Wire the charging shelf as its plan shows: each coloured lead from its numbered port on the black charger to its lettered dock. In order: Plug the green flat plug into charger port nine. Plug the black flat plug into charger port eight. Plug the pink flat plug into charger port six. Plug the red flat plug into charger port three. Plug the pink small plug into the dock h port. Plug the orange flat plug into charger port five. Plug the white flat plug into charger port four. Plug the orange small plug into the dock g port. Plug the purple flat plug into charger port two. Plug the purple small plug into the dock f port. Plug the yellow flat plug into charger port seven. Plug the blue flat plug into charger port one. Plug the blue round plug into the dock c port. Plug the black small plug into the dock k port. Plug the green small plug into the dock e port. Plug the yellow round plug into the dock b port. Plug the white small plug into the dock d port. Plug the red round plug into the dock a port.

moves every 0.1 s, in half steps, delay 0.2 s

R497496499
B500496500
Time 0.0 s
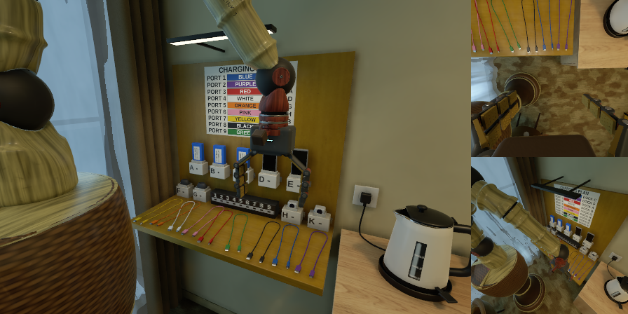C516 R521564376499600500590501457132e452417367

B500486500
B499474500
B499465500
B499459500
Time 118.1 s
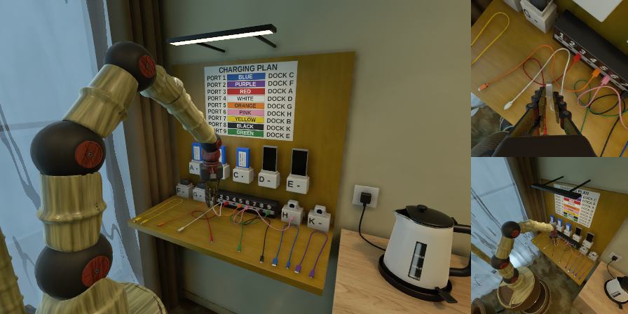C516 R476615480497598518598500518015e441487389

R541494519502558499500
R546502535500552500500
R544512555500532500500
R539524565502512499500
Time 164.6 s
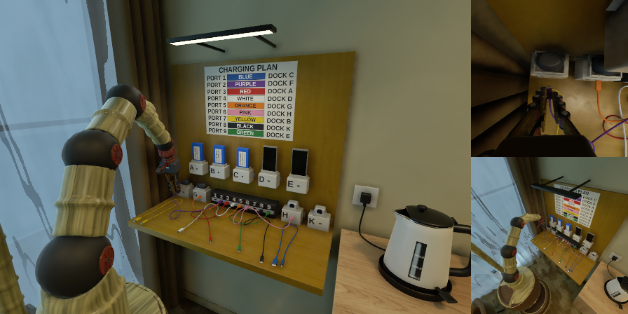C516 R423627534509597523594500465011e419509426

hold
R502498499
R502498499
hold
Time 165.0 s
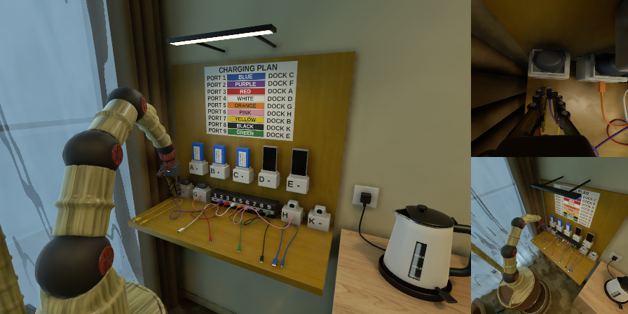C516 R424629534509597523594500465011e419510426

hold
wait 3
R502496496
R504496495
hold
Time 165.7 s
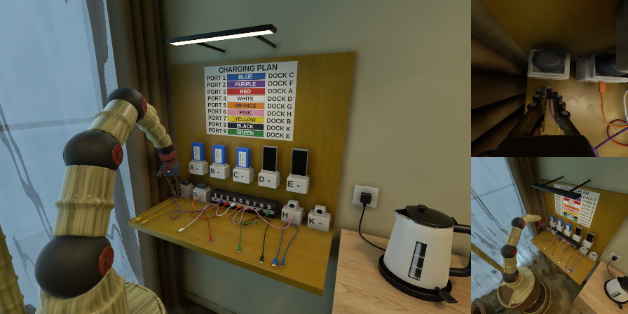C516 R424629534509597523593500464011e419510426

hold
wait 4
R507496507500506500500
R512494519497512499500
R511496517497510499500
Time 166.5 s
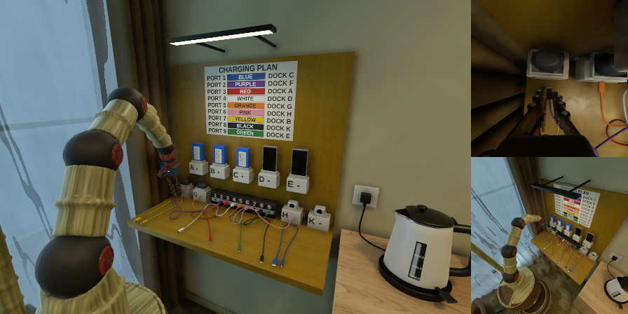C516 R424629534509597523593500464011e420510426

R505496508
R504496502
R505494504
R505496504
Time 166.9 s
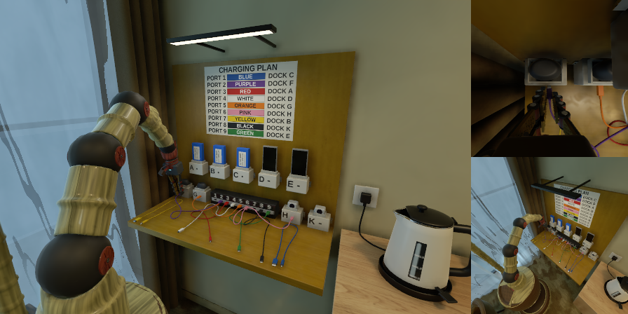C516 R426629538511597521591499459011e420513429

R505494504
hold
hold
hold
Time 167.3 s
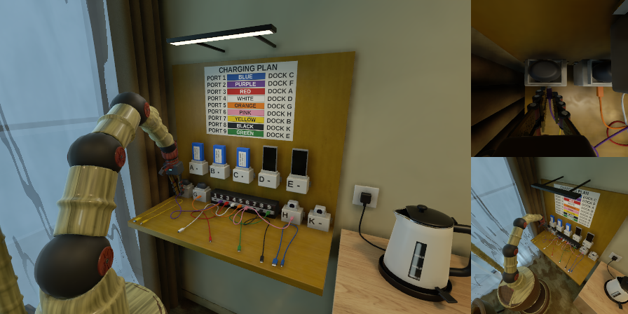C516 R426629538510597520591499459011e420513430

R503494505503504501500
R503494505503508501500
R504494507
R506494510
R507492512
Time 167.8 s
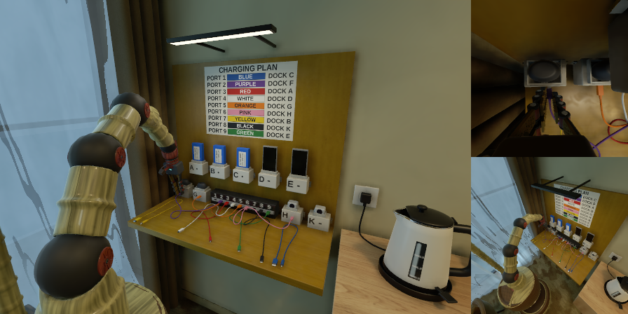C516 R426629538511597520590499456011e420514430

R509492514
R509490514
R510490515
hold
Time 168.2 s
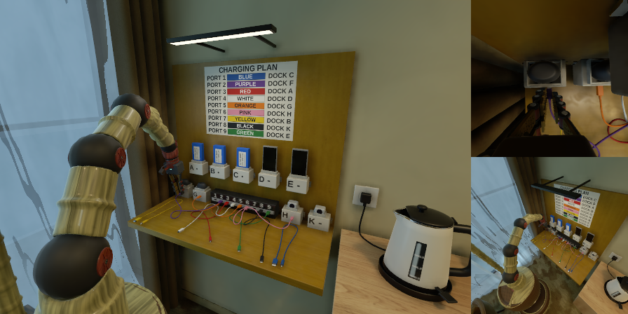C516 R426629538510598518590499456011e420515431

R509492514
R505494508
R501494502
R503494501
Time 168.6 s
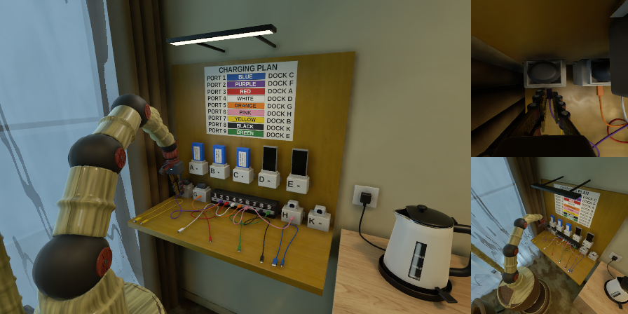C516 R426629538510598518590499456011e420515431

R503494501
hold
hold
R496494486
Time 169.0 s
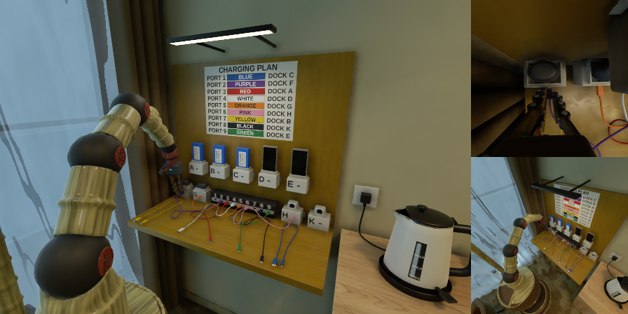C516 R426629538511597520590499456011e420514430

R488496470
R481500455500500500500
R478504455497500502500
R479510456495500503500
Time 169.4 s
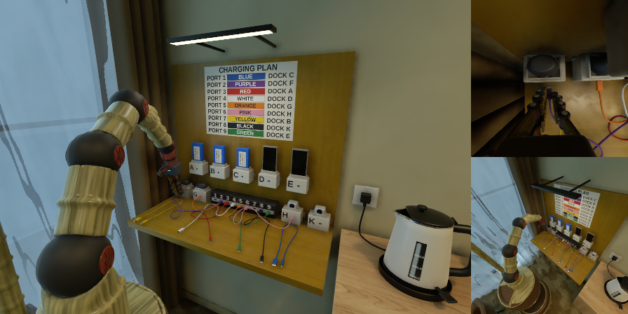C516 R425629534511597521590500456011e420511428

R484518460495500503500
R491522470
R496520486498500501510
R498512494498500501507
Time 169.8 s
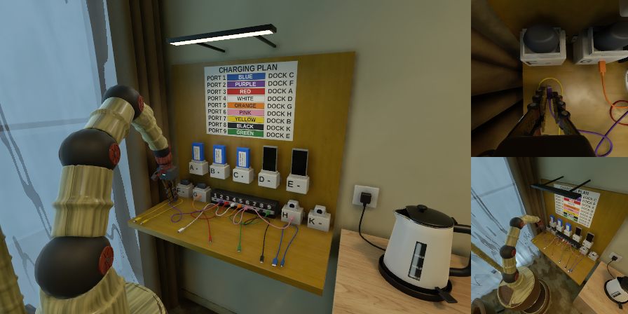C516 R421633526509598518590500456011e418508424

hold
hold
R500498496
R497498492
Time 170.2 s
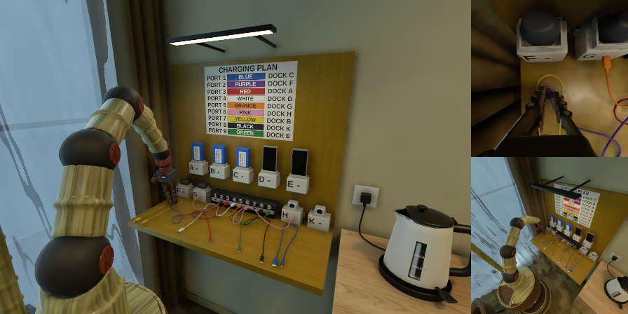C516 R420635525509598518590500456021e418509425

R497498488500500500497
R496498486
R496498486
R498502489
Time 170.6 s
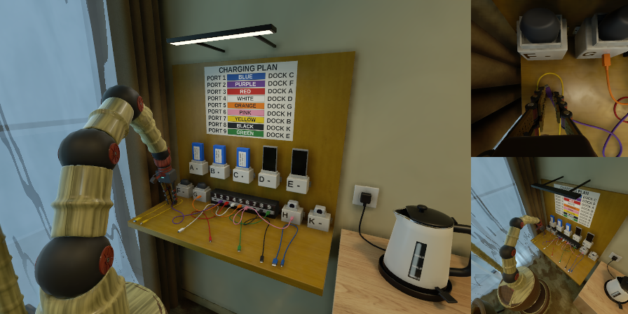C516 R419635524509598518590500456016e417508424

R498506494
R500506496
R500506496497500499503
R501506497497500499492
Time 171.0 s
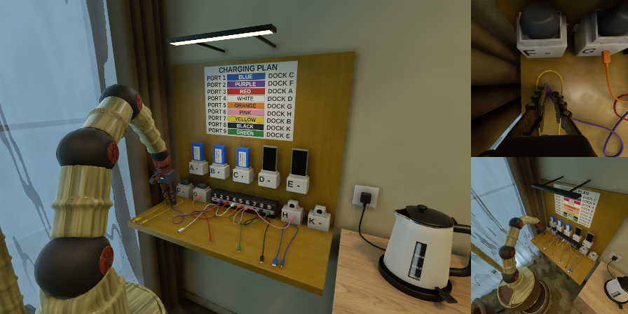C516 R419635523509598518590500456016e417508423

R501506494500500500492
R501506494500500500492
hold
hold
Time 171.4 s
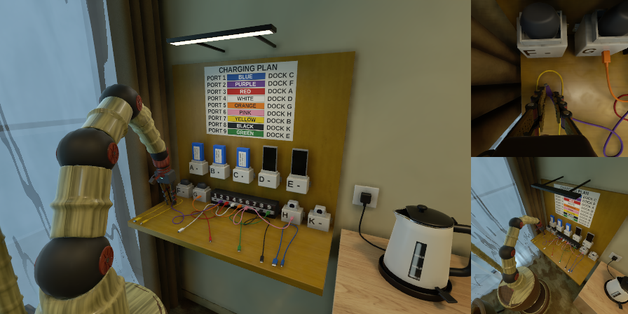C516 R419635523509598519590500456016e417508423

hold
R502506496498502501493
R503508498498502501494
R502508499
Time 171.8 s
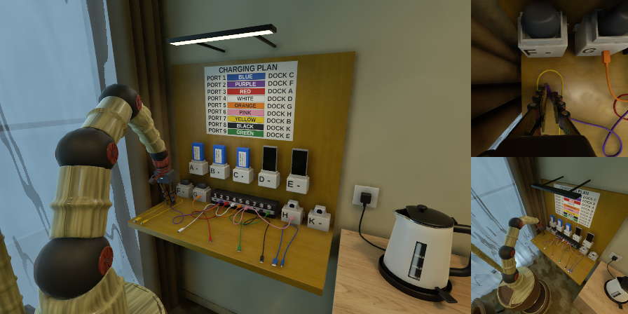C516 R419635522509598519590500456008e417508423

hold
hold
hold
hold
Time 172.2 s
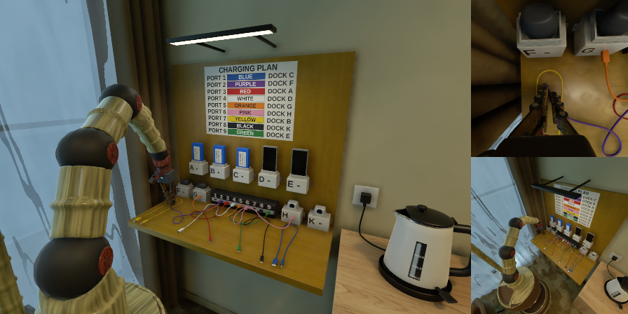C516 R419634522509598518590500456002e417508423

hold
hold
hold
hold
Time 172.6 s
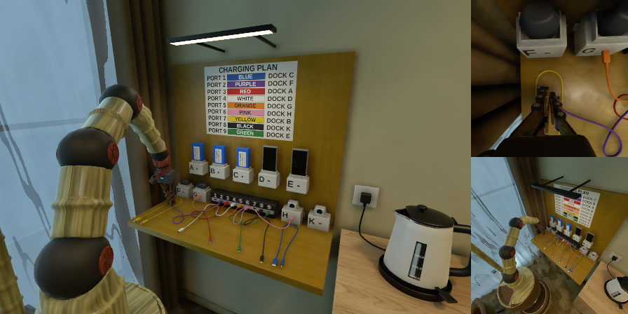C516 R419635523509598518590500456000e417508423

hold
hold
R501496497500500500500
hold
hold
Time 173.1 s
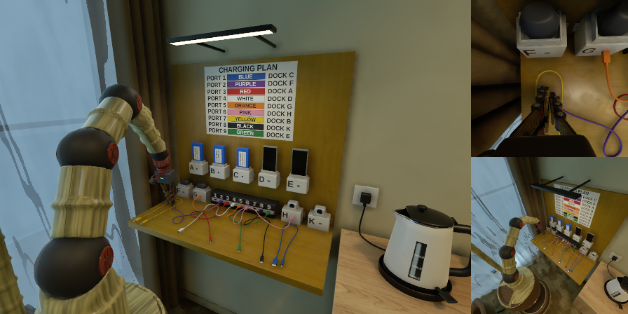C516 R419635523509598518590500456000e417508423

hold
hold
R501496497500500500511
R501490497500498500517
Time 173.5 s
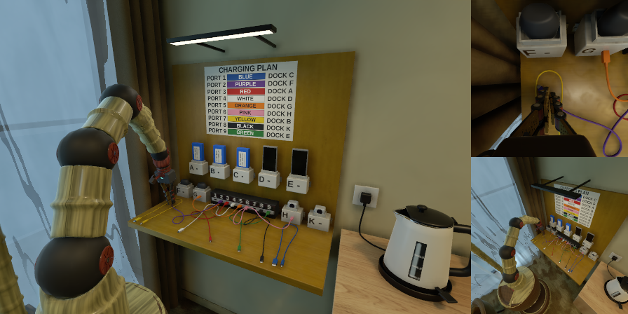C516 R419635523509598518590500456001e417508423

R499476498500492500500
R499462498498484501530
R499464498497474502500
R497474499497466502537
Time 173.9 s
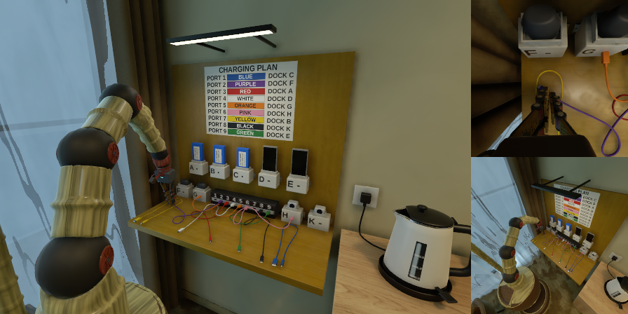C516 R419632523508598518591500460003e417506422

R497480502496464500500
R498482501496464500527
R497484499496472500500
R499486498496480500511
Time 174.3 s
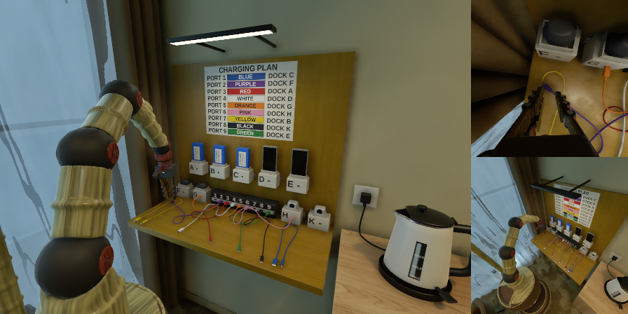C516 R418628523504599517598500480030e418505421

R499490498498488501500
R501496497500494500500
hold
R501496497500498500500
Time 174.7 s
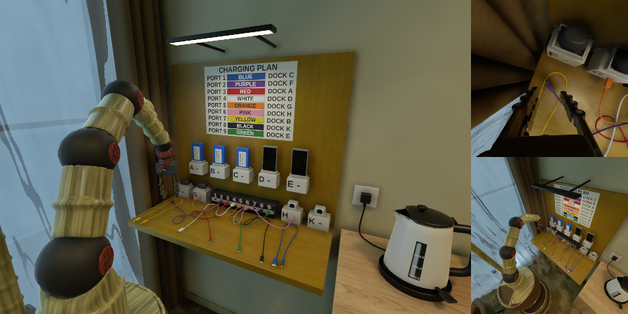C516 R417626523500599514600500497050e419505422

hold
hold
hold
R501496497500500500472
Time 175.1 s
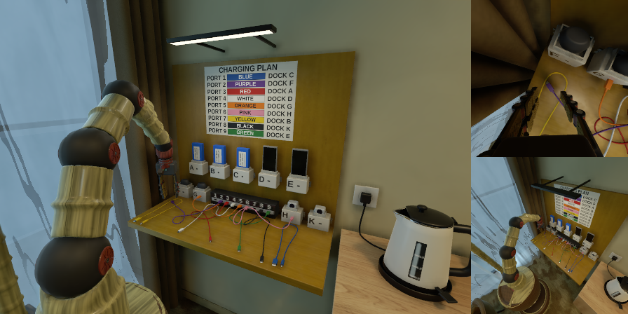C516 R417626523500599514600500498050e419505422

hold
hold
hold
hold
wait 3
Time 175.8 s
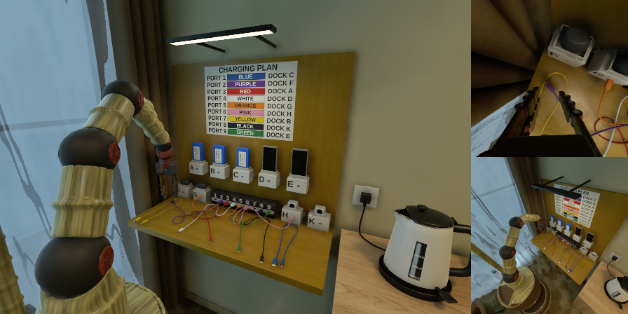C516 R417626523500599514600500498035e419505422

hold
hold
R502500496500492500500
R505504497503478501500
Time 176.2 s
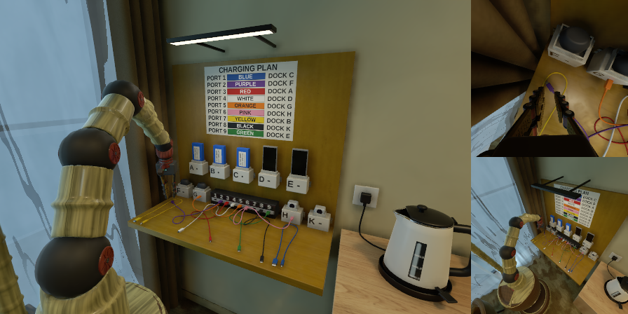C516 R417626523500599514600500498022e419505422

R506510498503466501500
R506510498503462501500
R508512497503462501500
R510512496503462501500
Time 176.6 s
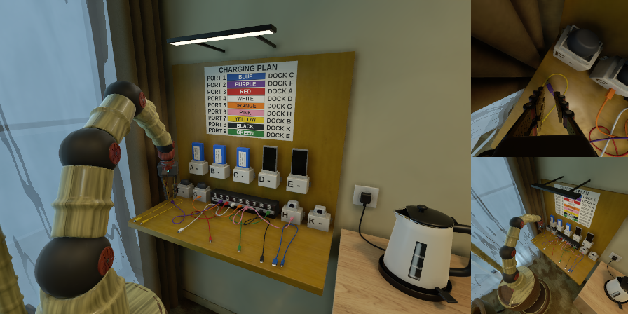C516 R418628523497599515599500517022e420505422

R508514497503462501500
R506516498503466501500
R503520498503474501500
R503522498
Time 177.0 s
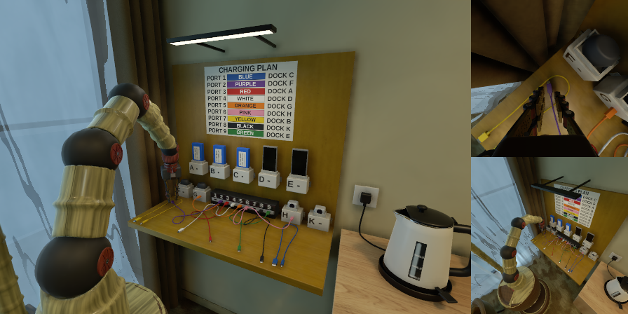C516 R420631523492599515590500544022e423507423

R502518496
hold
hold
R501506497500500500478
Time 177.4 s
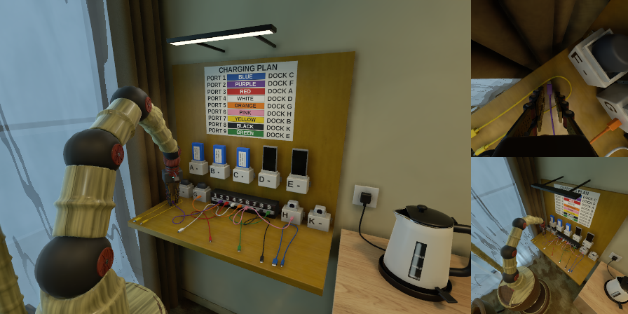C516 R420635523491598515586500551022e424509425

hold
hold
hold
hold
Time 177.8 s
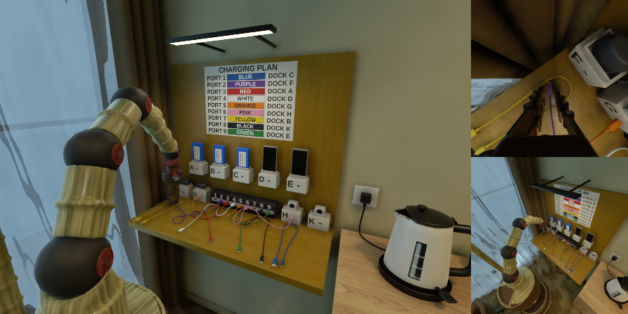C516 R420635523491598515586500551022e424509425

hold
hold
hold
hold
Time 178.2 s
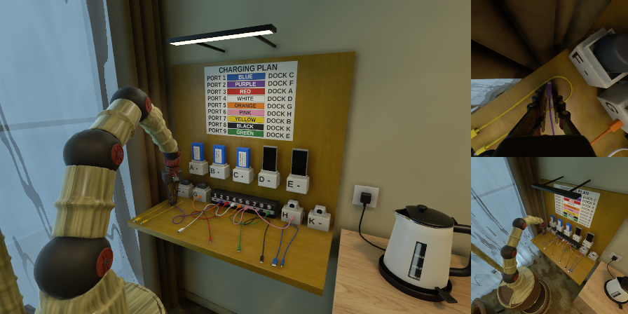C516 R420635523490598515586501551012e424510425

hold
hold
hold
R503486498502508499500
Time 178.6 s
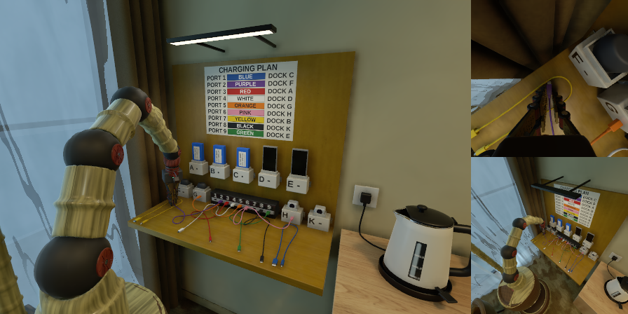C516 R420635523490598515586501551011e424510425

R504472500502516499500
R502470503503526501500
R502480503501536502500
R503488505500540500500
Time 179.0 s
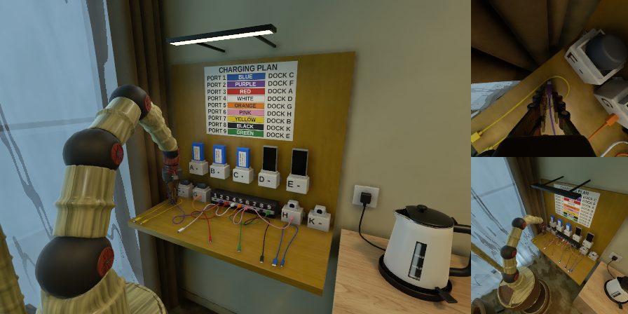C516 R420632524493598517591500541011e423507423

R503490508500540500500
R503490508501540502500
R503490505503540501500
R503488505502540499500
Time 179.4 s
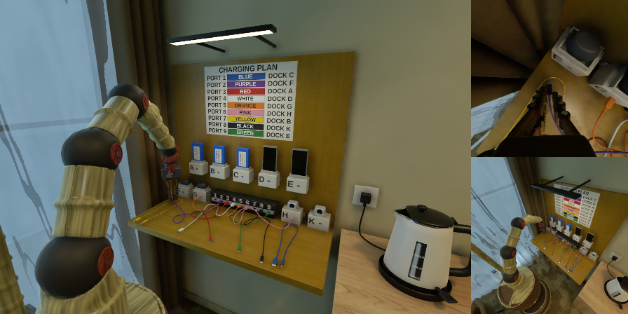C516 R421631526497598518599500512011e422507423

R502488503500540500500
R503490505500540500500
R504492507503540501500
R503490508502540499500
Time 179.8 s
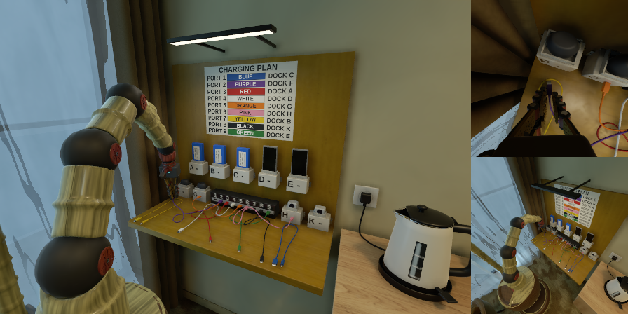C516 R421629527503598519599500485011e420507423

R504490510502536499500
R509494518500522500500
R514500522500510500500
R512500516
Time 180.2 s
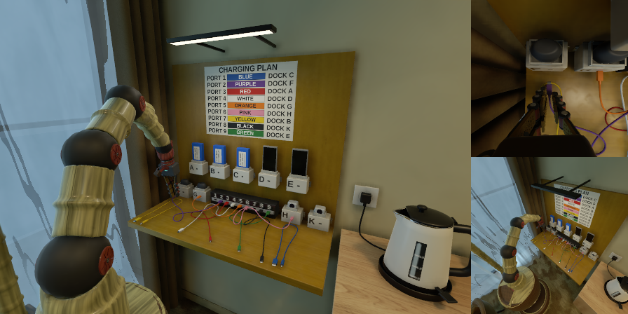C516 R422628530509598518591500459011e419508425

hold
R501494497503500501500
hold
hold
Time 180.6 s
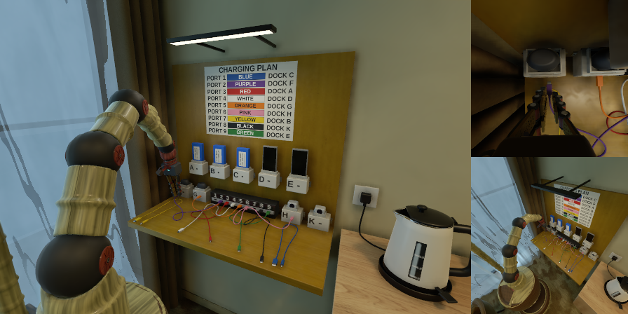C516 R424629533509598518590500457011e420511428

hold
hold
hold
hold
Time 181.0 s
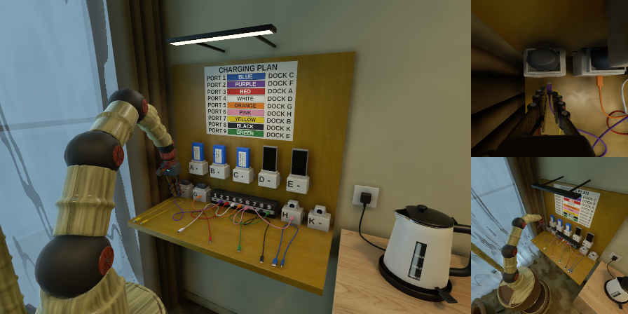C516 R424629533509598518590500457011e420511427

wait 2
R502494503500502500500
R505494508502502499500
R507496507
R506496506502502499500
R505494504
